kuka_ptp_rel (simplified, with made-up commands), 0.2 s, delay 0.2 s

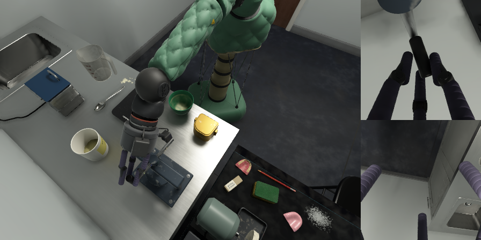R joints -31 21 15 80 -18 75 37, 495 13 1300, 0 0 -100, 0 100 0, 102. L joints 47 53 2 34 -32 29 26, 591 877 1168, 41 63 -66, -85 52 -3, 27. Torso joints 367. Camera 461 993 1648, -5 -48 -88, -99 15 -3

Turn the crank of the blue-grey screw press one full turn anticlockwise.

R: GRIP(102.0)
L: PTP_REL {A1 1.79, A2 -4.71, A3 2.42, A4 5.03, A5 0.54, A6 -3.26, A7 -0.62}
L: GRIP(0.0)
